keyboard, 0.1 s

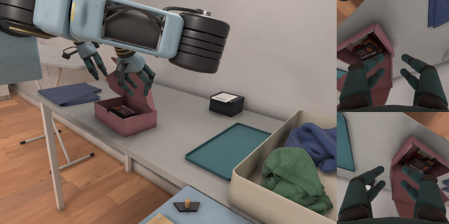R -83 225 749, 24 90 36, -94 12 31, 35, tips 19 -25 131, 19 25 131, -19 25 131, -19 -25 131. L -264 223 943, 38 90 23, -30 -11 95, 35, tips 19 25 131, 19 -26 131, -19 -26 131, -19 25 131. Base. Camera 404, 2 38 93, 100 -5 0

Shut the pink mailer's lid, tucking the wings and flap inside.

R> d6 f4 w8 i1 q3 l1 x6 thumb 0 5 1 index 0 -5 0 middle 0 -5 0 ring 0 5 0 L> d11 f5 w3 q1 l2 x5 thumb 0 -4 1 index 0 5 0 middle 0 6 0 ring 0 -5 0
